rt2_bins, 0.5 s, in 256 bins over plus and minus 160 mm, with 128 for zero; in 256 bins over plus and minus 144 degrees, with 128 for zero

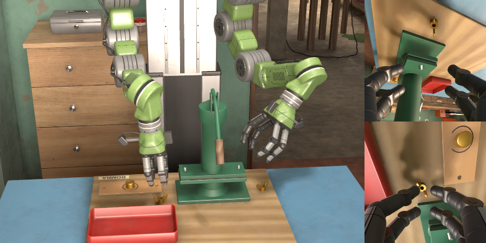R 515 -98 86, -2 11 -99, -100 9 3, 15, tips 19 -15 147, 18 16 146, -18 15 146, -18 -15 146. L 468 176 140, 22 -59 -78, 93 38 -2, 65, tips 19 41 147, 18 -40 146, -18 -40 146, -18 40 147. Base. Camera 1903 -97 864, -91 4 -40, 5 100 -1

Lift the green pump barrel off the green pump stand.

0 123 123 148 125 128 87 225 128 128 128 128 128 128 128 128 128 128 128 128 129 82 163 97 116 122 107 128 128 128 128 128 128 128 128 128 128 128 128 128 128 128
